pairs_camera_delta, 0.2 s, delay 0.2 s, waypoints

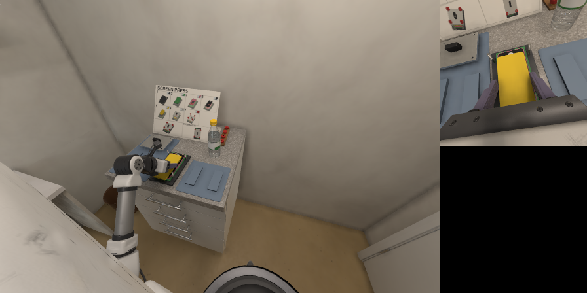R -247 80 689, 20 9 98, 96 18 -21, 67. Base. Camera 555, 0 -77 -64

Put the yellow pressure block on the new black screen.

position x=+2 y=-3 z=+5 rotation rx=+0.0 ry=+0.1 rz=-0.4 grip=-6 | base forward=-1 left=+0 turn_left=+0.0
